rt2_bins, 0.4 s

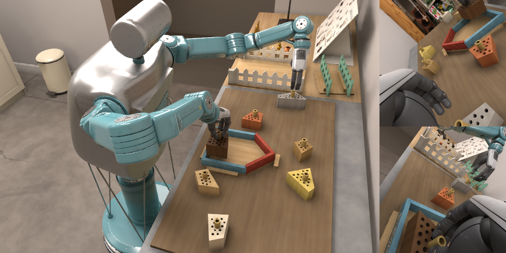R 407 -37 127, 0 2 -100, 40 92 2, 8, tips 16 35 124, 23 59 125, 6 56 125. L 615 339 127, -1 1 -100, -17 98 1, 29, tips 15 -25 125, 24 -69 125, 6 -69 125. Base. Camera 637 -829 845, -30 71 -63, 94 33 -7

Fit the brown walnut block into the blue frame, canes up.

0 129 128 127 129 129 128 255 128 128 128 128 128 128 128 128 128 128 128 124 127 128 128 178 128 127 128 128 128 128 128 128 128 128 128 128
